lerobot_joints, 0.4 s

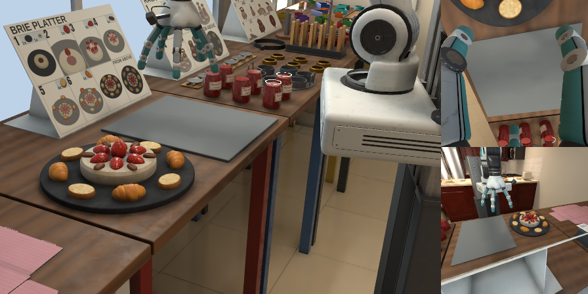R joints 18 14 114 1 52 62, 507 -139 1064, 0 1 -100, 17 -98 0, 158, tips 0 -89 147, 86 -28 147, 53 73 147, -53 73 147, -86 -28 147. Torso joints 733. Camera 211 1123 1413, 13 -91 -40, -99 -16 4
{"j1.pos": 17.6, "j2.pos": 14.0, "j3.pos": 113.9, "j4.pos": 0.5, "j5.pos": 51.9, "j6.pos": 62.1, "grip.pos": 100, "thumb_x.pos": 0.0, "thumb_y.pos": -89.4, "thumb_z.pos": 146.7, "index_x.pos": 85.5, "index_y.pos": -27.8, "index_z.pos": 147.0, "middle_x.pos": 53.0, "middle_y.pos": 72.7, "middle_z.pos": 146.6, "ring_x.pos": -53.3, "ring_y.pos": 72.6, "ring_z.pos": 146.6, "little_x.pos": -85.5, "little_y.pos": -28.1, "little_z.pos": 146.7, "t1.pos": 733.4}

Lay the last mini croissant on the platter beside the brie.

{"j1.pos": 24.9, "j2.pos": 12.0, "j3.pos": 117.4, "j4.pos": 0.0, "j5.pos": 50.6, "j6.pos": 55.2, "grip.pos": 100, "thumb_x.pos": 0.0, "thumb_y.pos": -90.0, "thumb_z.pos": 147.2, "index_x.pos": 85.2, "index_y.pos": -27.9, "index_z.pos": 147.1, "middle_x.pos": 52.9, "middle_y.pos": 72.0, "middle_z.pos": 146.8, "ring_x.pos": -53.0, "ring_y.pos": 72.2, "ring_z.pos": 146.8, "little_x.pos": -85.3, "little_y.pos": -28.1, "little_z.pos": 146.9, "t1.pos": 733.4}
